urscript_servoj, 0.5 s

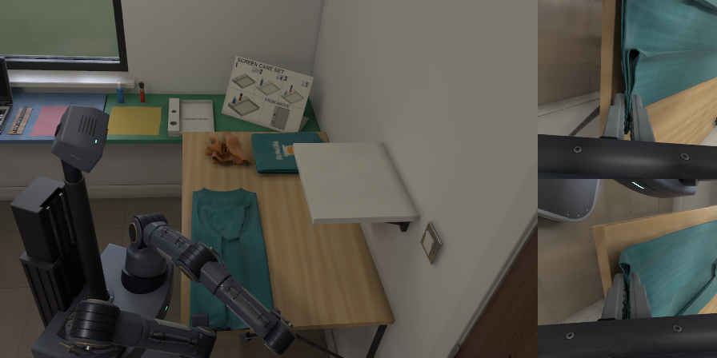R joints 6 27 17 115 18 54 -23, 345 -37 833, -27 63 -73, -29 67 69, 4. L joints -40 78 -37 37 -11 110 44, 535 45 834, -28 62 -73, -30 67 68, 6. Torso joints 370. Base. Camera 675 -835 2172, -16 75 -64, 96 28 9
servoj([0.1059, 0.4721, 0.3050, 1.9985, 0.3227, 0.9344, -0.4053]) # right
rq_move(245) # right
servoj([-0.7041, 1.3644, -0.6490, 0.6544, -0.1909, 1.9212, 0.7702]) # left
rq_move(241) # left
set_torso([0.370])
set_base([0.000, 0.000, 0.0000])

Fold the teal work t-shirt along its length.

servoj([-0.0128, 0.3783, 0.3133, 1.9811, 0.2783, 0.9763, -0.2306]) # right
rq_move(255) # right
servoj([-0.7430, 1.2094, -0.6534, 0.8078, -0.1940, 1.8486, 0.7480]) # left
rq_move(255) # left
set_base([0.000, 0.000, 0.0001])
